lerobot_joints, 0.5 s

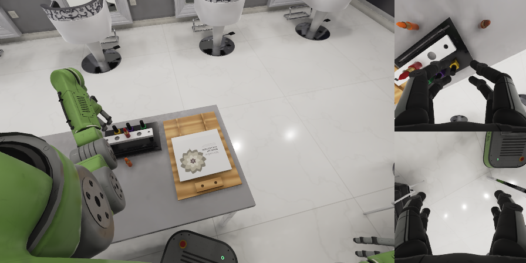R joints 60 -24 70 63 127 138 -24, 268 -526 150, 0 0 -100, -1 100 0, 126, tips 18 -74 147, 18 74 147, -18 74 147, -18 -74 147. L joints 46 28 19 59 131 134 -8, 455 575 147, 1 -1 -100, 5 100 -1, 36, tips 18 26 146, 18 -26 146, -18 -26 146, -18 26 146. Torso joints 799. Base. Head 16 56. Camera 101 21 834, 53 16 -83, 28 -96 0
{"right_j1.pos": 60.4, "right_j2.pos": -24.3, "right_j3.pos": 69.9, "right_j4.pos": 62.7, "right_j5.pos": 127.3, "right_j6.pos": 138.4, "right_j7.pos": -23.7, "right_grip.pos": 100, "right_thumb_x.pos": 18.4, "right_thumb_y.pos": -73.9, "right_thumb_z.pos": 146.7, "right_index_x.pos": 18.4, "right_index_y.pos": 73.7, "right_index_z.pos": 146.7, "right_middle_x.pos": -18.4, "right_middle_y.pos": 73.7, "right_middle_z.pos": 146.7, "right_ring_x.pos": -18.4, "right_ring_y.pos": -73.7, "right_ring_z.pos": 146.7, "left_j1.pos": 45.6, "left_j2.pos": 28.1, "left_j3.pos": 19.3, "left_j4.pos": 58.7, "left_j5.pos": 130.8, "left_j6.pos": 134.4, "left_j7.pos": -8.2, "left_grip.pos": 28, "left_thumb_x.pos": 18.0, "left_thumb_y.pos": 25.7, "left_thumb_z.pos": 146.5, "left_index_x.pos": 18.4, "left_index_y.pos": -25.9, "left_index_z.pos": 146.2, "left_middle_x.pos": -18.4, "left_middle_y.pos": -26.0, "left_middle_z.pos": 146.4, "left_ring_x.pos": -18.4, "left_ring_y.pos": 26.0, "left_ring_z.pos": 146.5, "t1.pos": 799.1, "forward.pos": 0.0, "left.pos": 0.0, "turn_left.pos": 0.0, "pan.pos": 16.3, "tilt.pos": 56.2}

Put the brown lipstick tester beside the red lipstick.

{"right_j1.pos": 60.4, "right_j2.pos": -24.2, "right_j3.pos": 69.9, "right_j4.pos": 62.6, "right_j5.pos": 127.2, "right_j6.pos": 138.3, "right_j7.pos": -23.6, "right_grip.pos": 100, "right_thumb_x.pos": 18.4, "right_thumb_y.pos": -73.8, "right_thumb_z.pos": 146.7, "right_index_x.pos": 18.4, "right_index_y.pos": 73.6, "right_index_z.pos": 146.7, "right_middle_x.pos": -18.4, "right_middle_y.pos": 73.6, "right_middle_z.pos": 146.7, "right_ring_x.pos": -18.4, "right_ring_y.pos": -73.6, "right_ring_z.pos": 146.7, "left_j1.pos": 56.0, "left_j2.pos": 32.8, "left_j3.pos": 12.8, "left_j4.pos": 55.6, "left_j5.pos": 135.4, "left_j6.pos": 126.5, "left_j7.pos": 6.5, "left_grip.pos": 28, "left_thumb_x.pos": 18.0, "left_thumb_y.pos": 26.2, "left_thumb_z.pos": 146.4, "left_index_x.pos": 18.4, "left_index_y.pos": -26.2, "left_index_z.pos": 146.2, "left_middle_x.pos": -18.4, "left_middle_y.pos": -25.5, "left_middle_z.pos": 146.3, "left_ring_x.pos": -18.4, "left_ring_y.pos": 25.4, "left_ring_z.pos": 146.4, "t1.pos": 799.1, "forward.pos": 0.0, "left.pos": 0.0, "turn_left.pos": 0.0, "pan.pos": 16.3, "tilt.pos": 56.2}
